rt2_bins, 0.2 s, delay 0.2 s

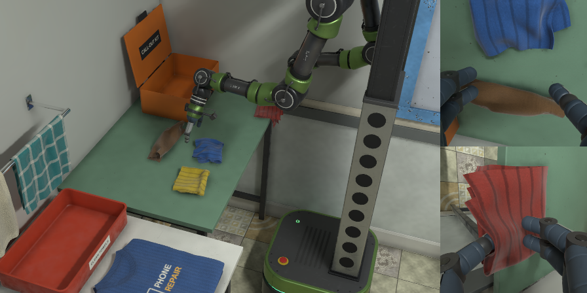R 325 -233 38, 58 12 -81, 79 17 59, 19, tips 0 -19 145, 12 17 146, -12 17 146. L 561 180 103, 21 -14 -97, -1 99 -14, 79, tips 0 49 145, 12 -48 146, -12 -47 147. Base. Camera -161 1842 1401, 27 -75 -60, -94 -35 1

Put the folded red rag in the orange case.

0 122 128 128 130 120 123 174 128 125 128 128 131 128 128 131 128 128 128 128 128 128 128 94 128 128 128 128 128 128 128 128 128 128 128 128
